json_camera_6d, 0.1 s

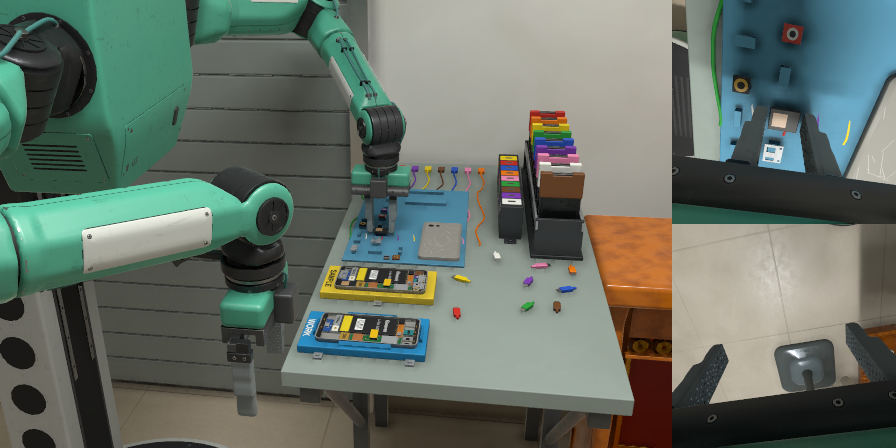R -85 170 882, 3 91 41, 18 -41 89, 110. L 90 3 1538, 3 91 42, 98 5 -17, 32. Base. Camera 666, -3 -91 -41
{"right": {"position": [-0.085, 0.170, 0.882], "rotation": [-0.983, -0.052, 0.175, 0.180, -0.412, 0.893], "gripper": 0.110}, "left": {"position": [0.090, 0.003, 1.538], "rotation": [0.179, -0.416, 0.892, 0.984, 0.052, -0.173], "gripper": 0.032}, "base": [0.000, 0.000, 0.000]}

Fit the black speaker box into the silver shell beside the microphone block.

{"right": {"position": [-0.085, 0.170, 0.883], "rotation": [-0.983, -0.052, 0.175, 0.180, -0.413, 0.893], "gripper": 0.110}, "left": {"position": [0.090, 0.002, 1.538], "rotation": [0.179, -0.416, 0.892, 0.984, 0.052, -0.173], "gripper": 0.029}, "base": [0.000, 0.000, 0.000]}
